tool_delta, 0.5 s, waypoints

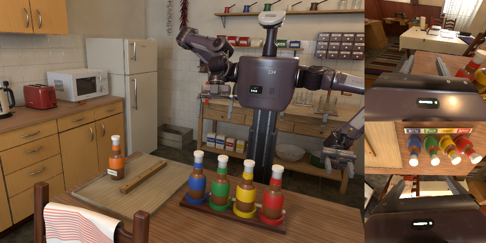R 130 269 962, -8 91 -40, 96 -4 -29, 110. L 566 419 809, -38 17 -91, -92 0 39, 57. Base. Camera 646, 1 29 96, 100 -3 0

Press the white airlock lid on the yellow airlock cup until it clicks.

R498496499503499496500 L500500500 B500500500
